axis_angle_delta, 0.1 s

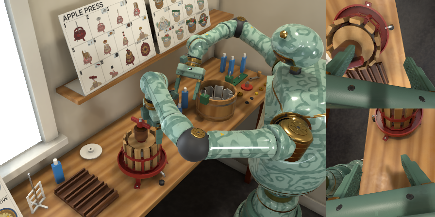R 448 -81 254, 8 60 -80, 99 -14 0, 72. L 507 174 244, 1 0 -100, -59 81 -1, 90. Base. Camera 225 1094 1057, 21 -78 -59, -96 -26 1

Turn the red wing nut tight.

right position: 0.0 0.0 0.0; rotation: -0.92 -0.19 -0.35 0.1
left position: 2.2 3.8 0.0; rotation: 0.01 0.97 0.26 0.5; gripper: 9.0
base: 0.0 0.0 0.0
